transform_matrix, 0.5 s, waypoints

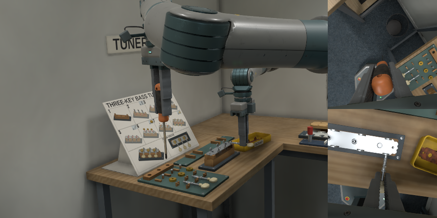R 436 -173 68, -1 0 -100, -14 -99 0, 10. L 502 350 300, -1 0 -100, 80 -59 0, 33. Base. Camera 66 1153 475, 47 -86 -19, -88 -46 -6
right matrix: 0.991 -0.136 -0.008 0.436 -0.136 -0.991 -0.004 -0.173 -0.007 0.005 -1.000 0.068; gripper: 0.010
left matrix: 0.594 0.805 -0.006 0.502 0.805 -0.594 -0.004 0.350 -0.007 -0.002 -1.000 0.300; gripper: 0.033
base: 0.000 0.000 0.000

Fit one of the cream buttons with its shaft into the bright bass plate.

right matrix: 0.991 -0.136 -0.008 0.465 -0.136 -0.991 -0.004 -0.177 -0.007 0.005 -1.000 0.068; gripper: 0.000
left matrix: 0.600 0.800 -0.005 0.502 0.800 -0.600 -0.001 0.349 -0.004 -0.003 -1.000 0.300; gripper: 0.023
base: 0.001 -0.001 0.001
